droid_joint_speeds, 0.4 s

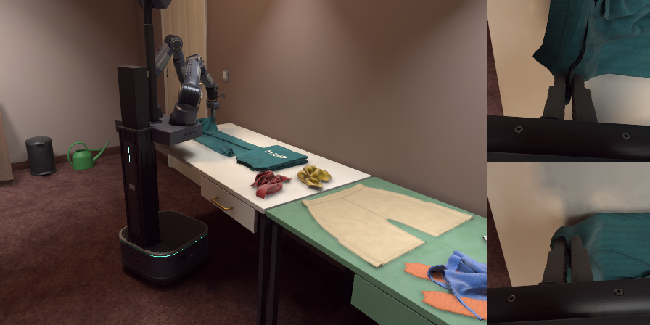R joints -43 76 -35 65 23 44 35, 589 71 890, 18 8 -98, -34 -93 -14, 5. L joints -43 51 -37 121 0 20 -4, 382 147 891, 5 13 -99, -34 -93 -14, 7. Torso joints 588. Base. Camera -1464 -1656 1491, 77 54 -33, 58 -81 2

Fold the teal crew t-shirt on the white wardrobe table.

[0.14, -0.42, 0.19, 0.55, 0.09, -0.40, -0.36, 0.98, -0.64, 0.16, -0.21, -0.02, 0.03, 0.23, 0.41, 0.95, 0.000, 0.000, 0.000, 0.000]
